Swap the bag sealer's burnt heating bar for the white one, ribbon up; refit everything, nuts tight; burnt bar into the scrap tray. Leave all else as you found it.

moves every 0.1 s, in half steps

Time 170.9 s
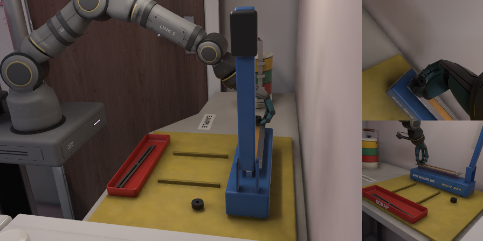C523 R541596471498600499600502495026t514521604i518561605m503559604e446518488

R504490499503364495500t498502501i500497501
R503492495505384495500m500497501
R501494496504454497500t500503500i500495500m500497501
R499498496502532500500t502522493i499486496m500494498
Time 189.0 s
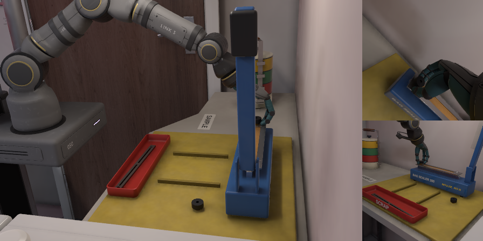C523 R542596471498600500597502476025t515521604i518559605m503558605e447519494

R503494504502364498500t497499500m500501500
R504492501503378495500t500522494i499487497m500492498
Rt504542479i499473490m501484494
R502496498504492497500t508549464i499465482m501480491
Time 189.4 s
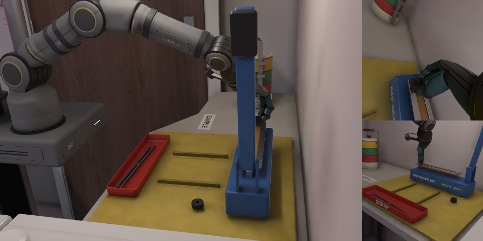C523 R542596471500600499589501546016t514525603i522553604m503555604e447524474

R502496500502558500500
R502498500502606500500t507546467i493474486m501482493e489452599
R502500498500630500500t506542472i496475487m501484493
R501500494500640500500t505537478i497478490m501486495
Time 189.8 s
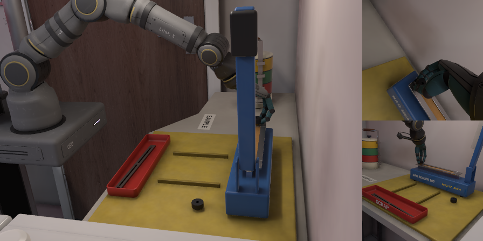C523 R542596473498600500599502490015t514527603i519553604m503557605e446519486

R503498491500642498500t504531484i497483493m500487495
R502496490498644498500t502524489i498486495m501489496
R501494492495636497500t500517494i499490497m501492498
R499494494496622499500t496510497i500494499m501496499
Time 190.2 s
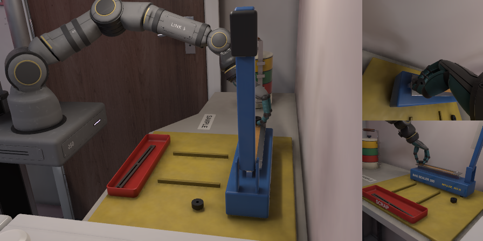C523 R543595472500600502562502421016t517526604i518554604m503555605e450530510

R497496496496574499500t498506498i499497499m501498499
R495498497496508501500t501502500i499500500m500500499
R495498495498442500500t502501499i499501499m500501499
R495500495500396502500t501501499i500502500m499502500
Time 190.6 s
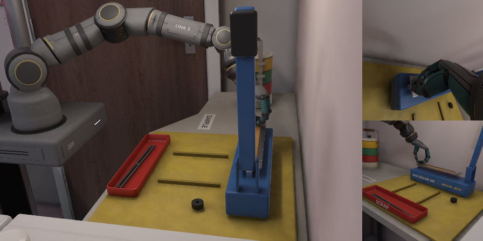C523 R543595472500600501560501420020t519523604i517556604m503556604e451534512

R495502497500372502500t499500499i500502500m500503500
R496504499500362500500t498499499i500503500m500503500
R498500500500358498500t496494500i500506500m500504500
R501496504502356498500t494494501i500508501m500504501
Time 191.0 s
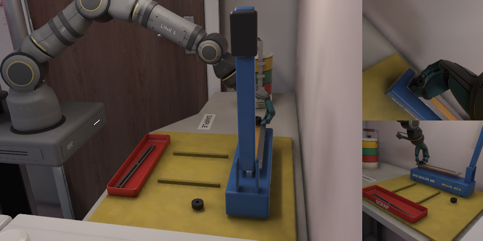C523 R542596471498600500599502486027t517520603i517560604m503559604e447519494

R503494504502364498500t495497501i501504501m501497501
R504492501504378497500t497498501m501497501
R502494498503424495500i501501500m501495500
R500496498504492497500t500512498i500493499m500498499
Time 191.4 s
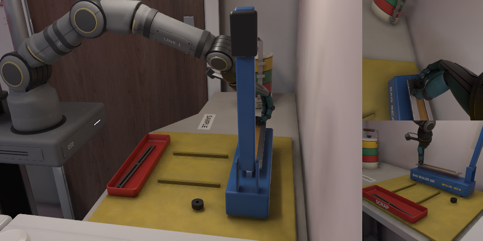C523 R542595471500600499589501546030t513517604i518563605m504556605e447525474

R498498500502558500500t503535487i499478494m500491496e489464546
R498502500500606502500t500504500i500497500m500499500
R500500500500630500500m500501500
R500500498500640498500t503521492i499488497m500492498
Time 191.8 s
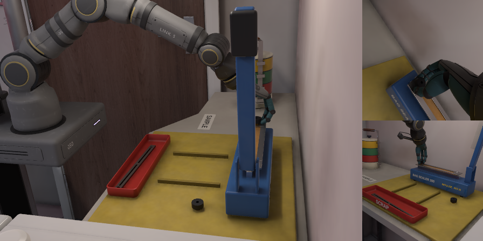C523 R542596472498600500600502500021t512523604i518558604m504556605e446519486

R501498496500642498500t507540477i499473489m500485494
R502494498497642496500t508542473i499471487m501483493
R502492498495636497500t507540476m501484493
R504492499494622499500t505535482i500477491m501488495
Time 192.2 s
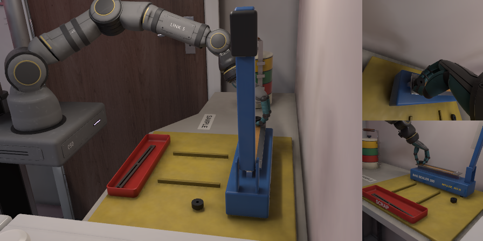C523 R542596471499600502561502421017t513525604i517556604m504554604e450529510

R502492500496574499500t502519493i500488497m500494498
R500494498496508499500t501501500i500501500m499500500
R497494496498442498500t501500500i501502500m500501500
R499498496500396500500t501500499m500501499
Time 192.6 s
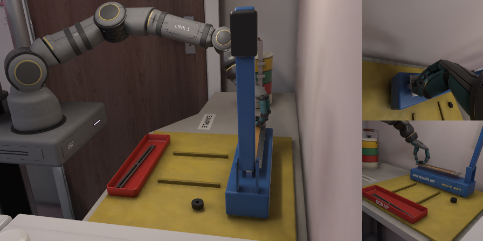C523 R542595471500600500560500420022t513522605i516557604m503555605e451534512

R498502498500372502500t500500499i500502500m500502500
R498502498500360500500t499499499i500503500m500503500
R500498502500358498500m500503500e483444339
R501496504502356498500i501503500
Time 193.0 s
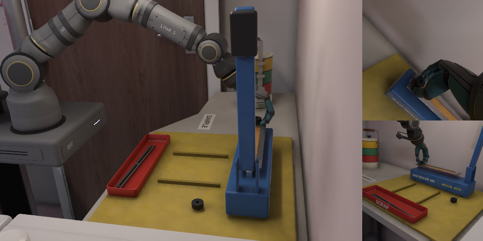C523 R542596471498600500597502477024t513521604i516560604m503557604e447519494

R503494504502364498500t500499501i502503501m501501501
R502494500504378497500t502521494i502488498m501493498
R502494498504430497500t505540480i500473491m501485495
R501496496504504497500t509549464i499464482m501480491
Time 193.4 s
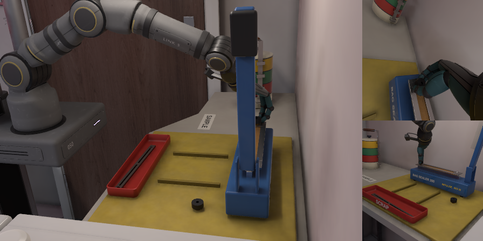C523 R542596472499600499589501545017t515525603i515555604m504555604e447524474

R502498498502574500500t506546465i500470484
R502498498500616500500t505545468m500482492
R500500498500636500500t503542473i499474488m499483493
R501500494500642498500t503537478i499478490m499485494
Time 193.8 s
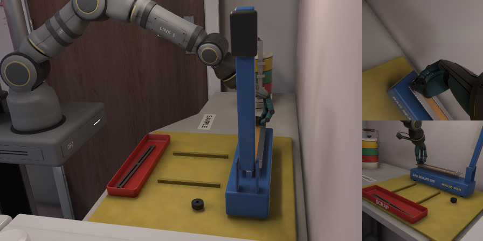C523 R542596472498600500599502483015t514527603i519553604m503556605e446519488

R501496492500640498500t501530485i499484494m501487495
R501494492498632498500t502524490i497490497m500489496
R501494492496606499500t503516494i495496499m500490497
R499494492496566499500t505509498i496500500m501493498
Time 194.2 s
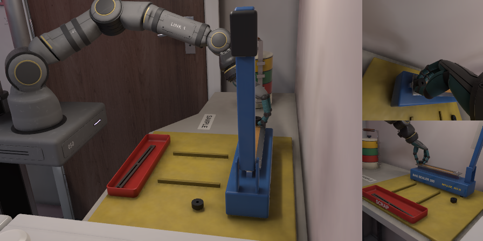C523 R543596472500600501565501424017t510526603i520554604m503557605e449529510

Rt505506499i497501500m501494499
R497496494t505505499i498501500m500496499
R497498496498504500500t504505499
Rt503508498i499498500
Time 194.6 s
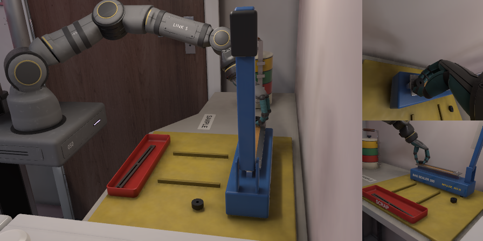C523 R542595472500600500558500419020t513523604i517557605m503555605e450532512

Rt503513497i500494499m500496499
R500498498500504500500t503520493i500489497m500494497
R502498498500530500500t503522492i500488496m501493497
R502498498500556500500i500488496m501492497
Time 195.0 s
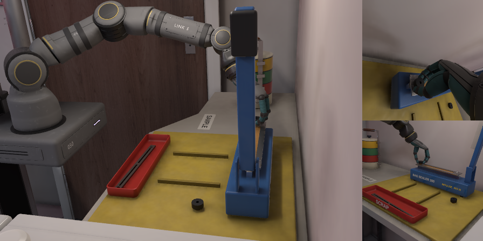C523 R542595472500600500551500414018t512524604i518556605m503554605e451534512

R500500498500554500500t504518494i500490497m501494498
Rt506519494m500493498
Rt508517495i499492498
Rt508515496i498494498m500494498
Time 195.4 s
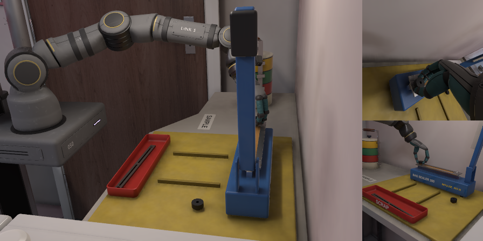C523 R542595472500600500534500406018t510524604i518556605m503554605e454540510

Rt508512497i498495499m500495499
Rt508510498i499497499m500496499
Rt507508498i499497500m500497499
Rt505506499i500498500m500498499
Rt501502500i500499500m500499500
Rt499500500i500500499m500501500
Rt500499500i500501500m500502500
Rt500499500i500502500m500502500
Rt501498500i500503500m500503500
Rt501493500i500506500m500507500
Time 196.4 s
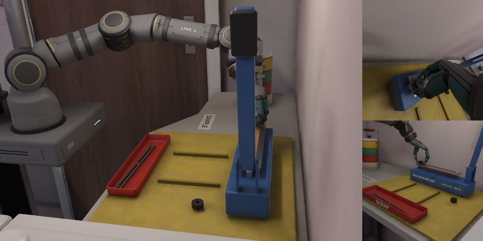C523 R542595472500600500534500406023t509522605i518559605m503556605e454540510

Rt502494500
Ri500503500
Rt502499500i500500501
R500496498i500499500
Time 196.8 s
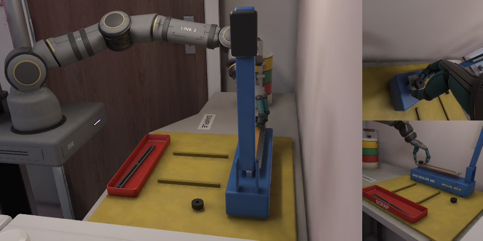C523 R542595472500600500534500406034t511516605i518563605m503563605e454540510

R500478498
R497462494500498500500t501500500
R484454474500486500500e482460513
R464460451500472500500
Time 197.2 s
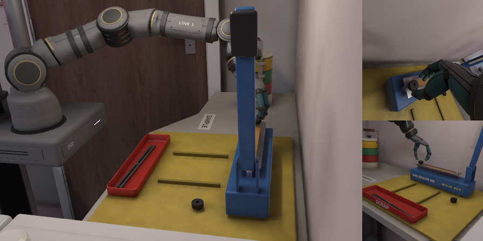C523 R541590469500600500538500407034t513516605i518562605m503563605e453537510

R444474424502462500500
R429490408500458500500
R422500399500456500500
R417504397500454500500
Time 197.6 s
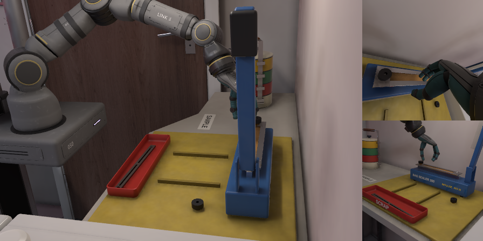C523 R529588455500600500559500419034t513516605i518562605m503563605e445522510

R417504393500454500500
R417504395500454502500
R419504395500454502500
R421504397500452500500
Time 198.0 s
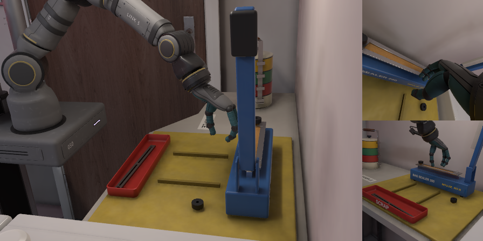C523 R515589437500600501579501438034t513516605i518562605m503563605e437508494

R425516396500452500500
R432532399498452498500
R444560410498454500500
R458580422500456500500
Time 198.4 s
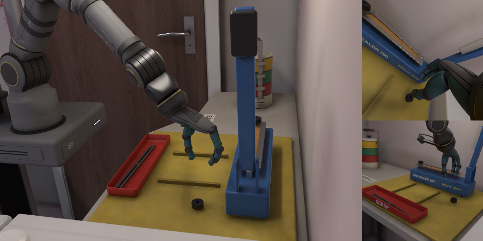C523 R504596421499600500592500462034t513516605i518562605m503563605e428505471

R473588441500464500500
R484580460502474498500
R491558479
R495534491
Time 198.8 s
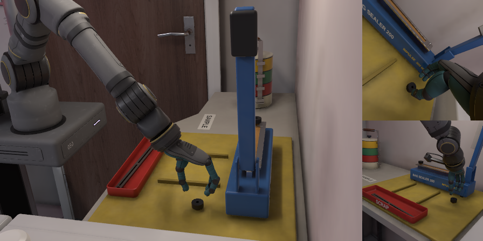C523 R501608415500600500597500476034t513516605i518562605m503563605e425513455

R498516498
R500506500
hold
hold
R500510500
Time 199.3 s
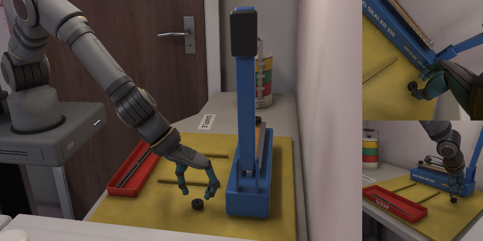C523 R501610415500600500597500476034t513516605i518562605m503563605e425514454

R500520500
R500530500
R500532500
R500528500
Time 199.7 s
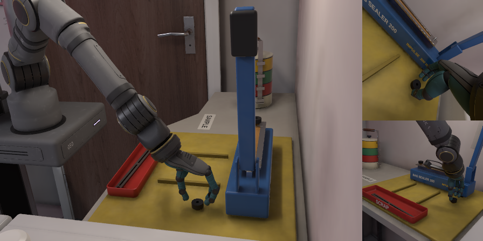C523 R501614415500600501597500476034t513516605i518562605m503563605e426516452

R500522500
hold
R500506500
hold
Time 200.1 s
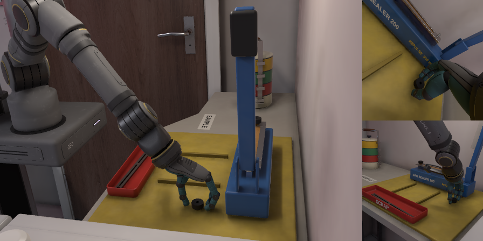C523 R501617415500600500597500476034t513516605i518562605m503563605e426518450

hold
hold
Rt500505500i500496500m500495500
hold
Rt500505500i500496500m500495500
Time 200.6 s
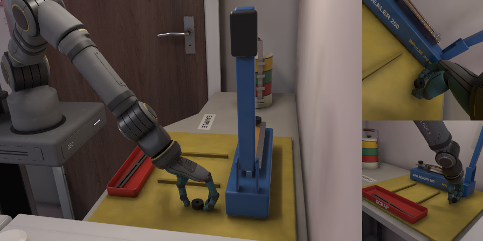C523 R501617415500600500597500476028t513519605i518560605m503560605e426518450

Rt500505500i500496500m500495500
Rt500505500i500496500m500495500
Ri500496500m500495500
Rt500501500i499500500m500499500
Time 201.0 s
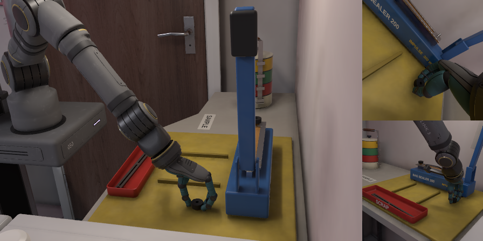C523 R501617415500600500597500476021t513522605i518557605m503555606e426518450

Rt501509498i500496499m500498499
Rt501517495i499491498m501496498
Rt502521492i500487496m501493497
Rt501519493
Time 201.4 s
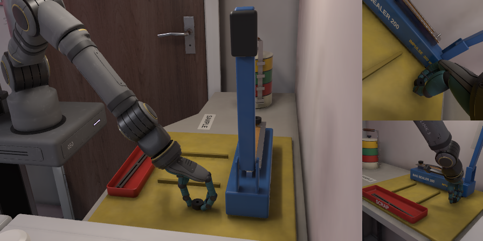C523 R501617415500600500597500476018t513525604i518556605m503555606e426518450

Rt501520493i499486496m500491497
hold
hold
hold
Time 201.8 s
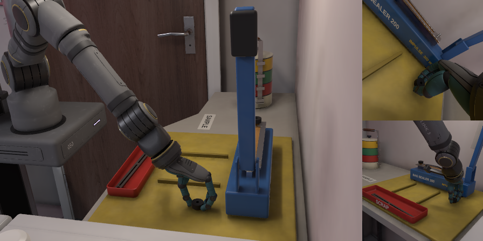C523 R501617415500600500597500476018t513525604i517556605m503554606e426518450

R500484502498498500500
R501464504498494500500e502478524
R504434516500484500500
R510408527500474500500
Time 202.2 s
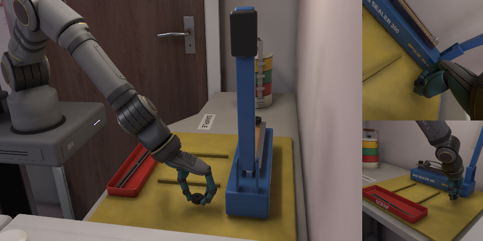C523 R501612415500600500598500479018t513525604i517556605m503554606e426515453

R514386538500464500500
R522376541500458500500
R548386533500454500500
R580404520500454502500
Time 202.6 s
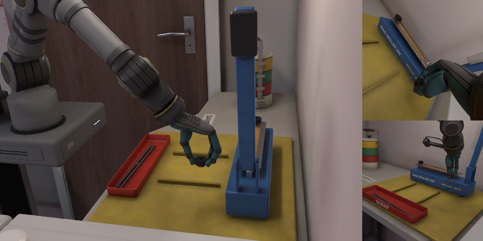C523 R505592422500600499600500502018t513525604i517556605m503554606e424508460

R606436504502456502500
R618462492502458500500
R605496488500466500500
R583524489500476498500
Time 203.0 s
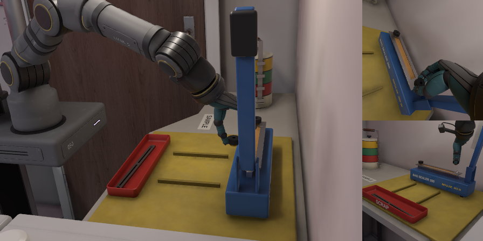C523 R523584421499600500596501527018t513525604i517556605m503554606e436523455

R551532492500486498500
R526526496
R510512497
R502506500
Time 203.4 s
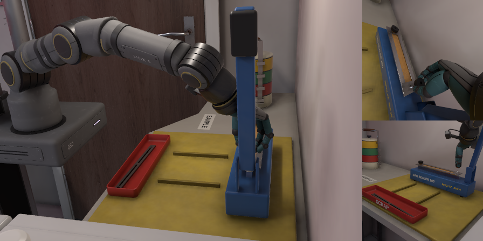C523 R530589421499600500594500533018t513525604i517556605m503554606e442535453

hold
hold
hold
R498508498
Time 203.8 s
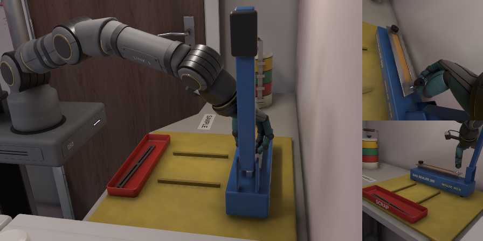C523 R530590421500600500595500533018t513525604i517556605m503554606e442535453

R496516501
R494520501
R496516501t500519493i500486495
R498512500
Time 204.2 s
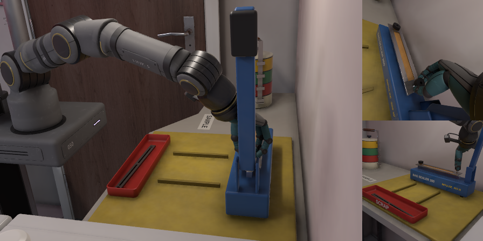C523 R529592421500600500595500533018t513525604i517556605m503554606e441534453

R500510500
R500508500
hold
hold
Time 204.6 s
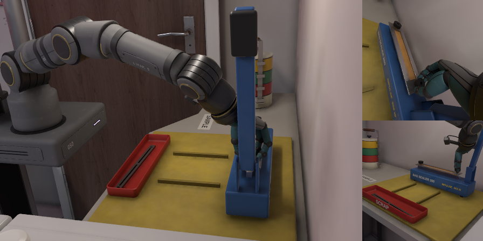C523 R529594421500600500595500533018t511524604i518555605m503554606e441535453

hold
hold
R500502500t503522492m501491496
R500506500500506500500i499486495
R500506500500538500500
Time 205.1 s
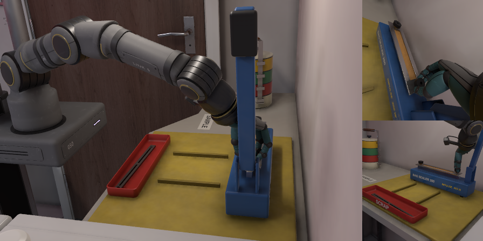C523 R529595421500600500595500531018t512524604i519554605m503554605e441535453

R500504500498576502500t503523492
R500504500498610502500
R498504498498630502500
R498506498500640500500
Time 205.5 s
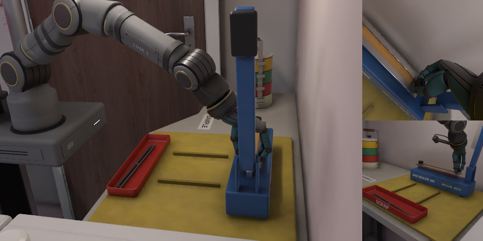C523 R529595421498600500595502470017t511524604i519554605m503554605e441522463

R497504496500644498500
R497500496498644498500
R499498496496642499500
R500498498496632501500
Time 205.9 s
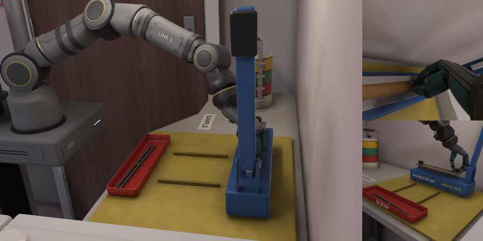C523 R529595421500600502542502409017t513524604i519555605m503554605e452528485

R502498498496616501500t502520493i498487496m500492497
R500498498496562501500t501510498i499494499m500497499
R498500498496492501500t500501500i500501500m500501500
R498498498498430500500t501500500i501502500
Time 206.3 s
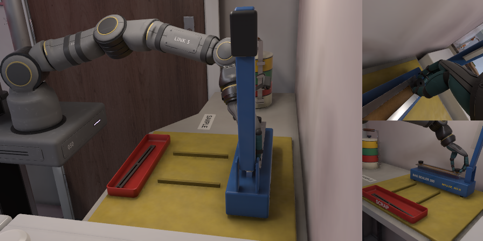C523 R529594420500600500516500401020t513522605i519555605m503554605e456540486

R496500499500390500500t500500499i501503500m500502500
R496504499500370500500t499499499i500503500m500503500
R496502501500362500500t499497499i500504500m500505500e436414401
R500498502500358498500t499495500i499505500m500505500
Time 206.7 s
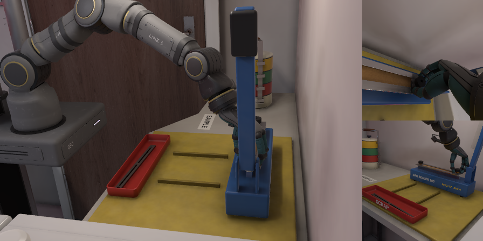C523 R529596421498600501578502437026t513520604i519559605m503558605e449524480

R504490501499356496500t500496500i499505500
R506490499501360496500t500504500i499497500m500496500
R506488497501368496500i499496500m500496500
R501490496503410495500m500495500
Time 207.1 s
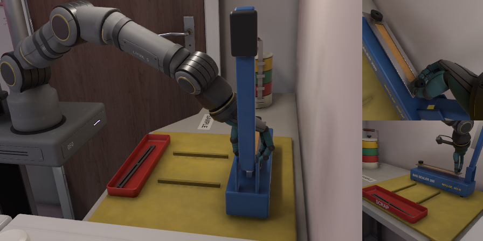C523 R530595421498600499599502512024t513521604i518558605m503557605e441526458

R497494496501486496500t500499500i500496500
R498498498502560498500t500504499i500498500m500499500
R498500500500610500500t500512497i500494499m501498499
R498502498500632500500t502520494i499490497m501495498
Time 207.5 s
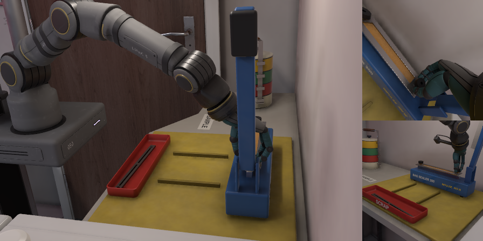C523 R529595421499600500600501491021t512522604i518556605m503556605e441524460

R497500496500640500500t503521493i499488496m501493497
R499496494498644498500t503520493i499486495m500491497e568536653
R499494494498644498500t502519494
R501492496494638499500
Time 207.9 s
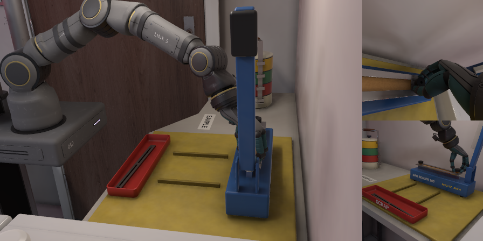C523 R529595421499600502561502421018t514524604i518556605m503555604e451526483

R502492498494626499500
R500494498494598501500t500515495i499491497m500496498
R498494498496534501500t501505499i500498500m500499500
R498496498498466500500t501500500i500502500m500501500
